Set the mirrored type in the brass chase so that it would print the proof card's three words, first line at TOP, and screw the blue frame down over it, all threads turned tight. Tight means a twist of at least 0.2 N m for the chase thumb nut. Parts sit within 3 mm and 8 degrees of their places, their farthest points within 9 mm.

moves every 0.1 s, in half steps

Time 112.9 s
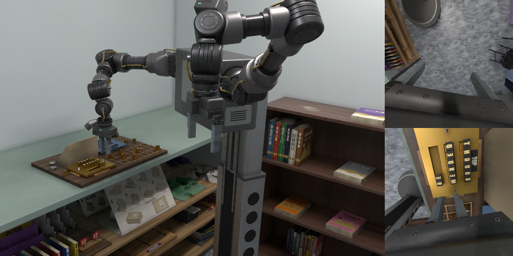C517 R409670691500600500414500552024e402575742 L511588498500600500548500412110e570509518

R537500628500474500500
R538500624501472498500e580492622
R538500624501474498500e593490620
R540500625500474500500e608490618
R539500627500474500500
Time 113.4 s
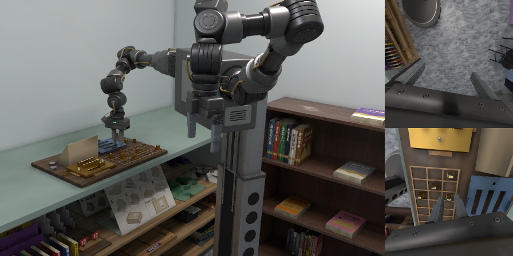C517 R417670718500600500406500533024e423573772 L511588498500600500548500412110e570509518

R539500629500472500500
R537500626502472501500
R537500626502472501500
R538502624500474500500
R537504620500476500500e629496543
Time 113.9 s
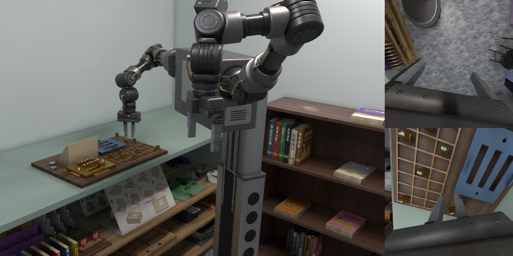C517 R427671752500600499400500509024e456571793 L511588498500600500548500412110e570509518

R530512601500482500500e600502528
R523520576502488501500
R511522545
R502516520
R499508502
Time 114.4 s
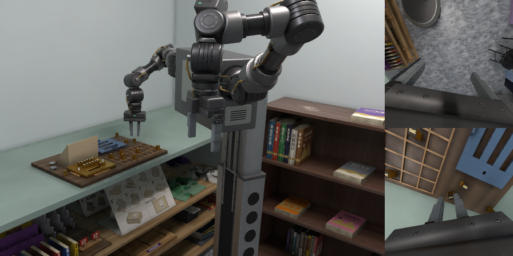C517 R431675766500600500400500502024e471571797 L511588499500600500548500412110e570509518

hold
hold
hold
hold
R497506503
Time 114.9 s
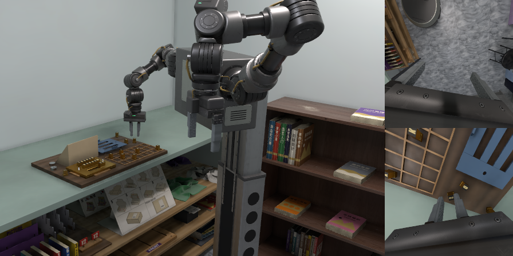C517 R431675766500600500400500502024e470571797 L511588499500600500548500412110e570509518

R494512505500498500500
R496518505
R497522503
R499524502
R500522500
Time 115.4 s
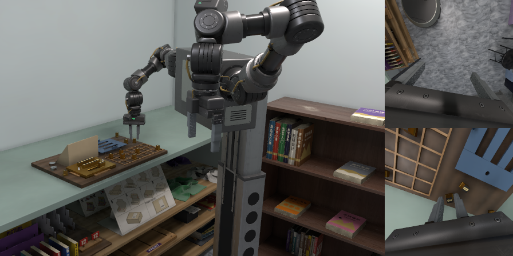C517 R430680766500600500400500501024e468572796 L511588499500600500548500412110e570509518

R500514500
R500508500500500500475
hold
hold
hold
R500496500
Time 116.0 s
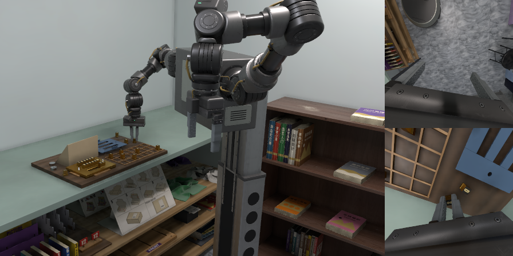C517 R430681766500600500400500501013e466572796 L511588499500600500548500412110e570509518

R500474500
R497452495
R482440470500504500500e496494499
R465444437500508500500e455500489
R443462405500516500500e408510472
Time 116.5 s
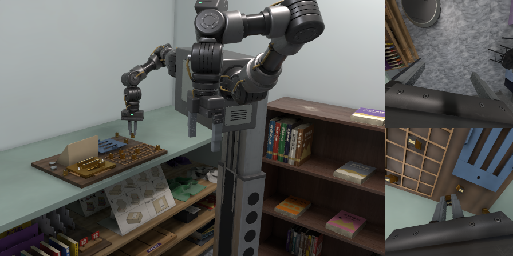C517 R427671761499600500400499504013e466571796 L512588499500600500548500412110e570509518

R435484389501522498500
R431498381501526498500
R434502380500526500500
R443500376498528501500
R451498372498528501500
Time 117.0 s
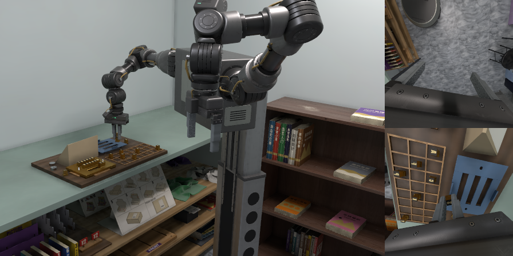C517 R413670736500600500402500522013e434572781 L511588499500600500548500412110e570509518

R464498370500528500500
R471498366500528500500e390500387
R478500364500528500500e398496380
R480500365500528500500e410498375
R484500366500526500500
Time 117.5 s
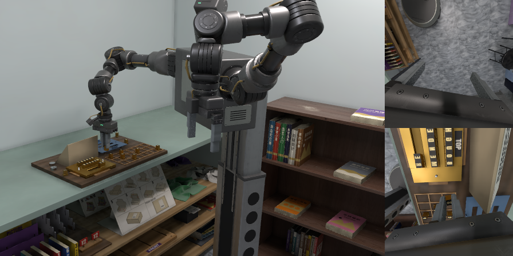C517 R405670704500600500410500544013e408573754 L511588499500600500548500412110e570509518

R484498366498526501500
R487502377498522499500
R488504394500516500500
R491508426500510500500
R494510457
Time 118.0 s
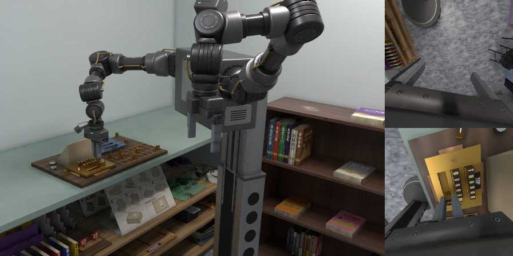C517 R401670674500600500419500559013e397575727 L511588498500600500548500412110e570509518

R498508485
hold
hold
hold
hold
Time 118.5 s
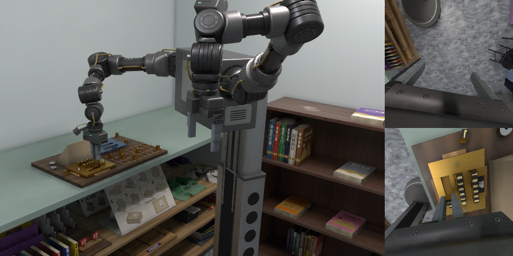C517 R401671671500600500420500560013e397576725 L511588499500600500548500412110e570509518

R499512498500498500500
R498524499
R500532500
R501528502
R501522502
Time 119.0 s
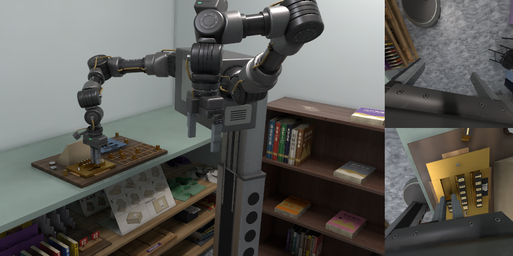C517 R401677671500600500420501560013e397579724 L511588499500600500548500412110e570509518

R503516503
R505512504
R503512505
hold
hold
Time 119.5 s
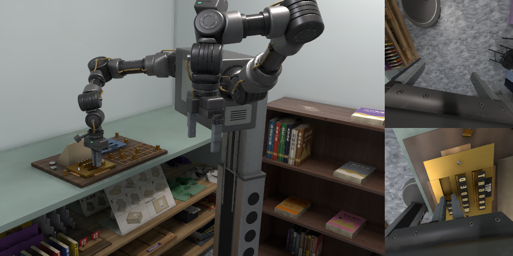C517 R402679671501600500420501559013e397581725 L511588498500600500548500412110e570509518

hold
R499500502502500501511
hold
hold
hold
